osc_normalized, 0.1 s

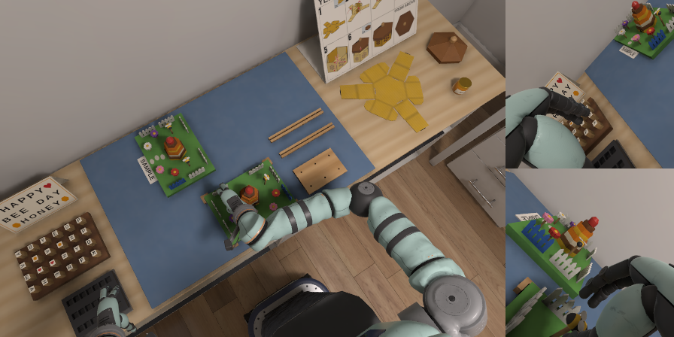R 556 18 88, 31 0 -95, 95 0 31, 37, tips 12 14 105, 20 65 106, 6 64 106. L 418 354 252, 0 0 -100, -100 0 0, 81, tips 13 10 103, 18 -89 104, 3 -89 105. Base. Camera 304 82 1098, 28 -17 -95, -52 -85 0

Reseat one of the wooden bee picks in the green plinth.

[0.000, 0.000, 0.000, 0.000, 0.000, 0.000, 0.03, 0.000, 0.000, 0.000, 0.000, 0.000, 0.000, 0.000, 0.000, 0.000, 0.000, 0.000, 0.000, 0.000, 0.000, 0.000, -1.00, 0.000, 0.000, 0.000, 0.000, 0.000, 0.000, 0.000, 0.000, 0.000, 0.000, 0.000, 0.000]
